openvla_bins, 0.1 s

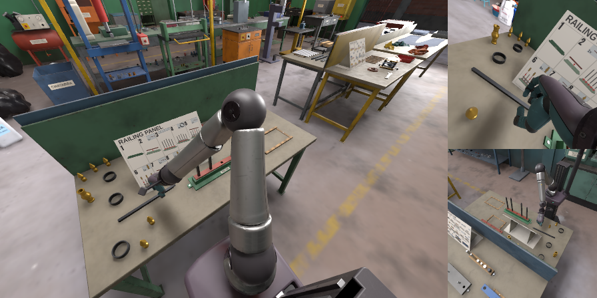R -301 199 741, -12 78 61, -76 -47 46, 13, tips 17 27 106, 17 67 108, 6 43 74, -10 40 66, -21 39 59. Base. Head -31 45. Camera 753, 0 -71 -71

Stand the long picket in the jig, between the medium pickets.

117 134 132 126 130 133 33 128 128 128 128 128 128 128 128 128 128 128 128 128 128 128 128 128 128 128 128
